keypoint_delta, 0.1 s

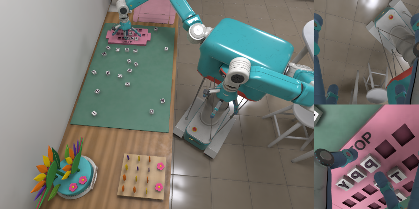R -196 928 1098, 0 100 0, 5 0 100, 35, tips 0 -24 123, 93 0 112, 0 24 123, -95 0 109. L 282 712 428, 0 100 0, -82 0 58, 126, tips 0 73 123, 73 0 123, 0 -73 123, -73 0 123. Base. Camera 983, 2 86 51, 100 -2 0

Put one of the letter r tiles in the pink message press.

R487498460503501496497501505t500500500i502500498m500500500r500500500 L499500500501501499501501499 B500500500
